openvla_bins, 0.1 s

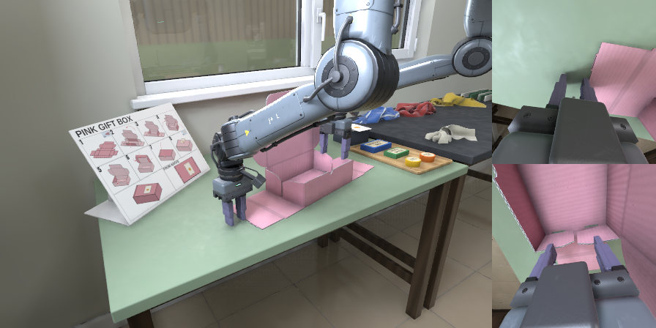R 309 -41 1027, 6 93 38, -64 -25 72, 74. L -29 146 794, 6 93 37, 76 -28 58, 30. Base. Camera 446, -6 -93 -37

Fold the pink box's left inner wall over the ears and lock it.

128 128 128 128 128 128 205 130 128 130 128 128 128 80 128 128 128
